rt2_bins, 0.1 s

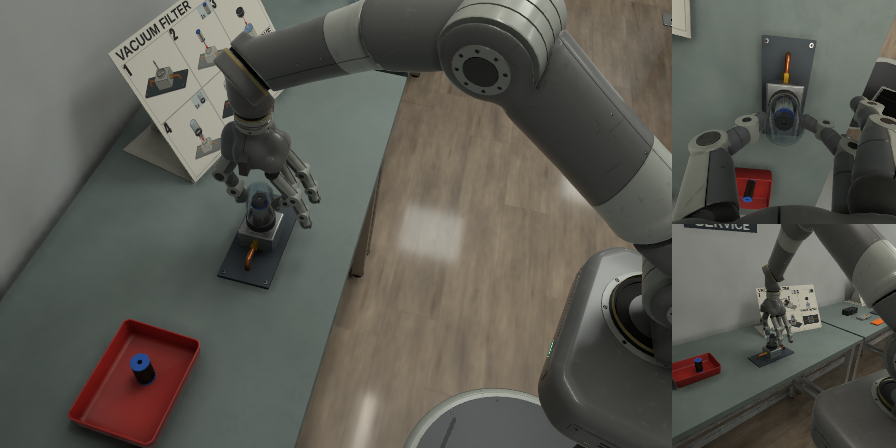R 700 0 123, 0 0 -100, -96 -28 0, 43, tips 0 -34 176, 30 95 176, 0 32 177, -30 94 176. Camera 277 574 936, 26 -57 -78, -88 -48 5

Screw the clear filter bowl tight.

0 128 128 128 128 128 129 206 128 114 133 128 128 128 128 148 137 128 128 128
